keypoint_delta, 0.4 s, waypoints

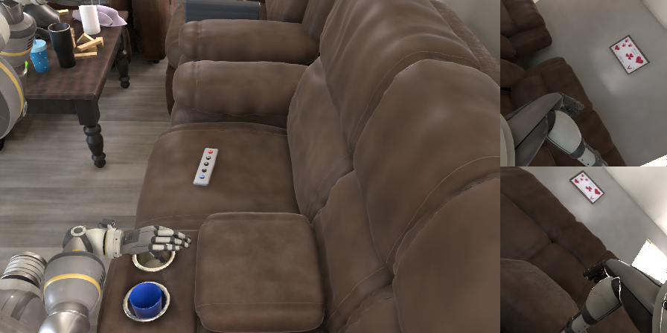R -145 844 685, 77 64 2, 64 -77 2, 81, tips 13 -11 103, 18 86 105, 3 89 106, -11 90 102, -24 88 86. L -330 374 994, 70 -16 -69, -71 -14 -69, 81, tips 13 10 103, 18 -89 104, 3 -89 105, -11 -90 102, -24 -88 86. Camera 1561, 2 65 76, 100 -3 0

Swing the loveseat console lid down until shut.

done
